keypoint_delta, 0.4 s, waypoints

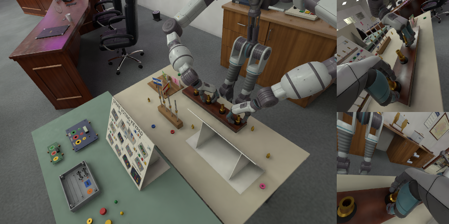R 141 959 966, 0 100 -1, 100 0 -3, 36, tips 21 30 153, 33 86 154, 9 86 154. L 291 959 764, 0 100 0, 97 0 -23, 37, tips 22 -29 153, 33 -86 154, 9 -87 154. Base. Camera 1017, -10 73 68, 99 14 0

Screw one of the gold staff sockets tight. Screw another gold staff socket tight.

R499499498514500489487501516t500505500i500493500m501492500 L501500501488499517507499485t500495500i500506500m500507500 B500500500
